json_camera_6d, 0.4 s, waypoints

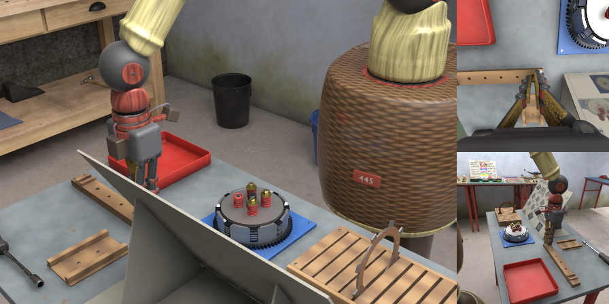R -155 104 999, 4 87 49, 71 32 -63, 6. Camera 620, -3 -87 -49
{"arm": {"position": [-0.155, 0.104, 0.999], "rotation": [0.703, -0.371, 0.606, 0.710, 0.321, -0.627], "gripper": 0.006}}

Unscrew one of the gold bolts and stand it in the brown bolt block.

{"arm": {"position": [-0.155, 0.113, 1.004], "rotation": [0.703, -0.371, 0.606, 0.710, 0.321, -0.627], "gripper": 0.000}}
